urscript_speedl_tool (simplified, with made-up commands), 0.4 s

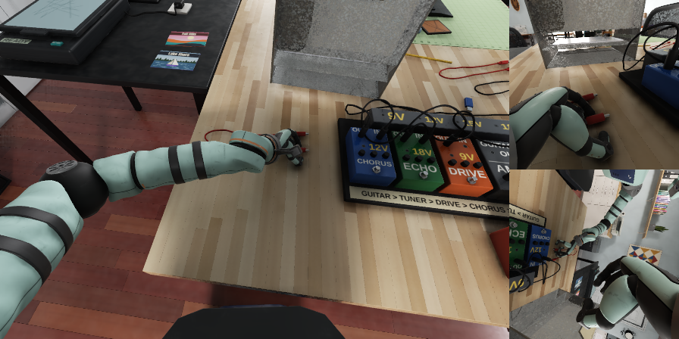R 411 173 317, -24 64 73, -95 0 -32, 14, tips 14 21 91, 14 58 92, 5 37 62. L 119 472 351, 67 74 -4, -6 0 -100, 18, tips 15 -18 94, 14 -60 94, 6 -36 58. Base. Head -1 44. Camera 473, 0 84 54, 100 0 0

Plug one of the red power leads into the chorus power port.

right: speedl(in_tool([0.000, -0.001, 0.001, 0.00, 0.00, 0.00]), a=5)
right: rq_move(210)
right: set_thumb([0.000, 0.000, 0.000])
right: set_index([0.000, 0.000, 0.000])
right: set_middle([0.000, 0.000, 0.000])
left: speedl(in_tool([-0.006, -0.013, -0.001, 0.00, 0.00, 0.00]), a=5)
left: rq_move(198)
left: set_thumb([0.003, -0.012, -0.002])
left: set_index([0.003, 0.020, -0.003])
left: set_middle([0.000, -0.002, -0.004])
set_base([0.000, 0.000, 0.000])
set_head([0.00, 0.00])
